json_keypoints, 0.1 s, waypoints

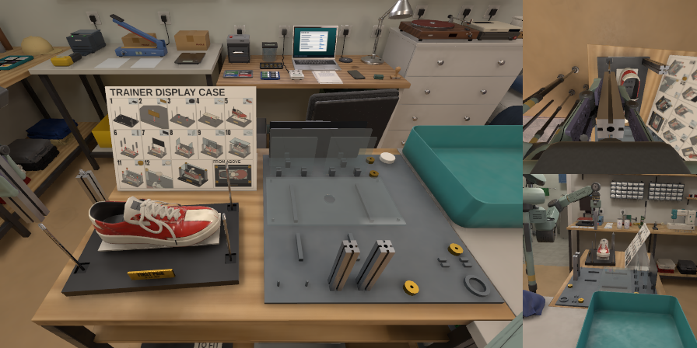R 652 168 288, 0 -1 -100, 91 -42 0, 23. Base. Head -29 41. Camera 230 -40 536, 66 -36 -66, -48 -88 0
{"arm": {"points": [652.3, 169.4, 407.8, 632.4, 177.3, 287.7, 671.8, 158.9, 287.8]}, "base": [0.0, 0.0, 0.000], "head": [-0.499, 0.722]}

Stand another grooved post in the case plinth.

{"arm": {"points": [661.0, 189.3, 401.8, 646.4, 195.0, 281.7, 675.3, 181.8, 281.8]}, "base": [-0.1, -0.4, 0.001], "head": [-0.488, 0.721]}
